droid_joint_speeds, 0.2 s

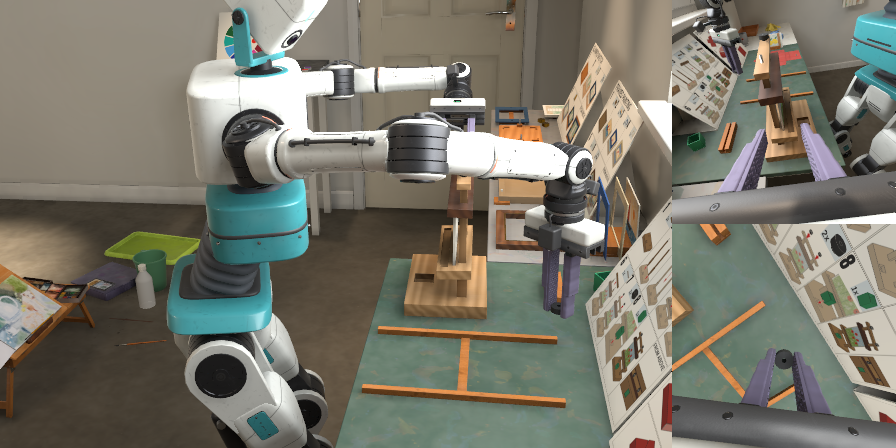R joints 105 45 -120 77 -75 74 -3, 546 -332 126, 1 -1 -100, 51 -86 1, 25. L joints 77 50 -75 65 140 -92 90, 496 196 237, -24 -83 -50, -96 27 0, 50. Torso joints 345. Base. Camera 62 -1485 796, 8 92 -38, 99 -11 -4

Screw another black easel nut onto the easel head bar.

[0.26, -0.19, 0.05, 0.28, 0.11, 0.17, -0.27, 1.00, 0.00, 0.00, 0.00, 0.01, 0.00, 0.00, 0.01, 0.61, -0.002, 0.000, 0.000, 0.00]
